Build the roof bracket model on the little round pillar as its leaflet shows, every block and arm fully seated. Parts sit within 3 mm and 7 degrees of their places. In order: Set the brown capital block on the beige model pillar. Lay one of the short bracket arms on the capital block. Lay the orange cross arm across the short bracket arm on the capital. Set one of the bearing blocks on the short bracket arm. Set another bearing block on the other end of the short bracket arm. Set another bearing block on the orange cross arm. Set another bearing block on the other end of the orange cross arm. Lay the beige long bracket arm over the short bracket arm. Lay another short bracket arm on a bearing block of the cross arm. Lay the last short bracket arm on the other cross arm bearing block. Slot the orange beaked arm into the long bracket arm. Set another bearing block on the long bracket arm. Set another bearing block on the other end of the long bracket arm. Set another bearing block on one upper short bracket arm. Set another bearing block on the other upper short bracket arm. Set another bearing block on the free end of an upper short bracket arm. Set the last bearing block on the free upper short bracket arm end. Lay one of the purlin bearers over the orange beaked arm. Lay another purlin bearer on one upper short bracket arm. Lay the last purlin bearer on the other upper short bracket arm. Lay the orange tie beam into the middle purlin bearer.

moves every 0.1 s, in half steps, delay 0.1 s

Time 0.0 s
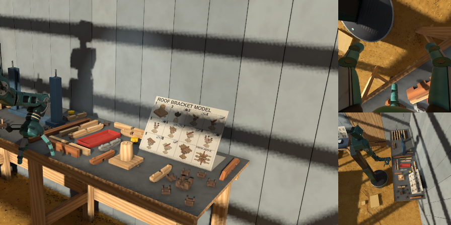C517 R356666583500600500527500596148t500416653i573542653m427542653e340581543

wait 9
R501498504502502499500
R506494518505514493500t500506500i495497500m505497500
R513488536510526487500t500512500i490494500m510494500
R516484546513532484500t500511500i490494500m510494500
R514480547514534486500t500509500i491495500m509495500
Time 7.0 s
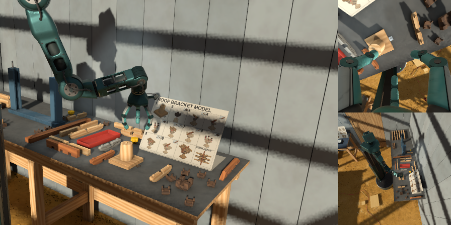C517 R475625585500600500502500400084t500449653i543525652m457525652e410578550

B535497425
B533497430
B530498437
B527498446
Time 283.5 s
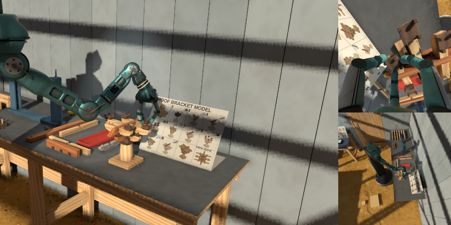C517 R479626609500600500400500499040t500470653i521512652m475515652e417609581

hold
hold
hold
Ri502501500
R499494498
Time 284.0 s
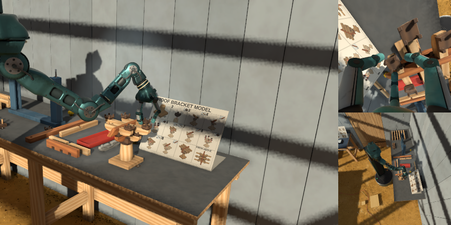C517 R479626609500600500400500499054t500464653i530517653m469518653e417609581

R499466498
R500432500
R500420500
R500430500
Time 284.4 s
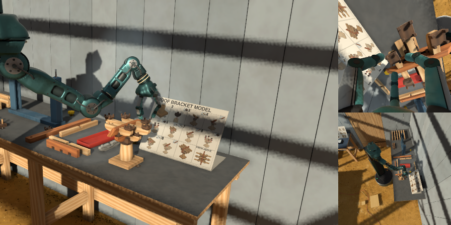C517 R479617608500600500400500499055t500464653i531518653m469518653e419606582

R500458500
R500484500
R500498500
hold
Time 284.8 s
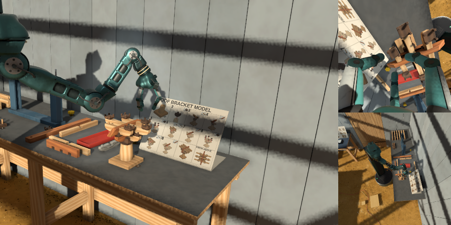C517 R479610609500600500400500499055t500464653i531518653m469518653e422600584

B500500499
B494500492
B484500479
R499498496500502500500 B472501466
B461501458
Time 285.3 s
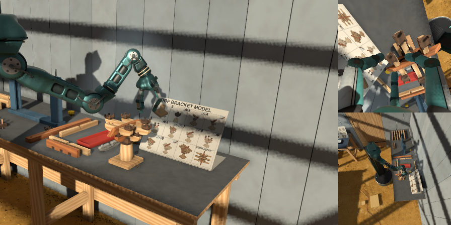C517 R479610600500600500400500505055t500464653i531518653m469518653e421599581

R492494496 B452501449
B446502440
R497500500 B442502432
B442502430
